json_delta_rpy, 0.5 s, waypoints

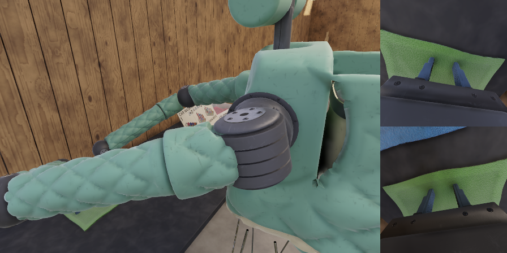R 843 -121 17, 0 0 -100, -98 21 0, 46. L 884 73 17, 0 0 -100, 98 -20 0, 46. Base. Camera 10 671 774, 39 -83 -39, -91 -40 -5

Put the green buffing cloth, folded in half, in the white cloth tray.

{"right": {"position": {"x": -0.1, "y": -0.1, "z": -4.7}}, "left": {"position": {"x": 0.0, "y": -0.2, "z": -4.7}}, "base": {"forward": 0.1, "left": 0.1, "turn_left": 0.0}}
